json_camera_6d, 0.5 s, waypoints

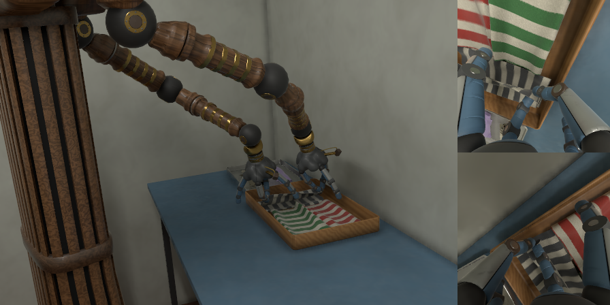R 370 137 1904, 34 83 43, -82 49 -29, 0, tips 0 -9 180, 115 0 177, 0 9 181, -121 0 176. L 148 177 1832, 25 85 46, -21 51 -83, 0, tips 0 9 176, 116 0 177, 0 -9 176, -116 0 177. Base. Camera 725, -8 -96 -26
{"right": {"position": [0.370, 0.137, 1.904], "rotation": [0.458, 0.255, -0.852, -0.821, 0.489, -0.295], "gripper": 0.000, "thumb": [0.000, -0.009, 0.180], "index": [0.115, 0.000, 0.177], "middle": [0.000, 0.009, 0.181], "ring": [-0.121, 0.000, 0.176]}, "left": {"position": [0.148, 0.177, 1.832], "rotation": [0.945, -0.110, -0.309, -0.214, 0.509, -0.834], "gripper": 0.000, "thumb": [0.000, 0.009, 0.176], "index": [0.116, 0.000, 0.177], "middle": [0.000, -0.009, 0.176], "ring": [-0.116, 0.000, 0.177]}, "base": [0.000, 0.000, 0.000]}

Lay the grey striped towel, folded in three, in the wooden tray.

{"right": {"position": [0.372, 0.138, 1.900], "rotation": [0.458, 0.255, -0.852, -0.821, 0.488, -0.296], "gripper": 0.000, "thumb": [0.000, -0.013, 0.178], "index": [0.135, 0.000, 0.166], "middle": [0.000, 0.006, 0.174], "ring": [-0.134, 0.000, 0.168]}, "left": {"position": [0.149, 0.181, 1.828], "rotation": [0.947, -0.111, -0.301, -0.206, 0.508, -0.836], "gripper": 0.000, "thumb": [0.000, 0.014, 0.176], "index": [0.133, 0.000, 0.168], "middle": [0.000, -0.011, 0.175], "ring": [-0.135, 0.000, 0.166]}, "base": [0.000, 0.000, 0.000]}
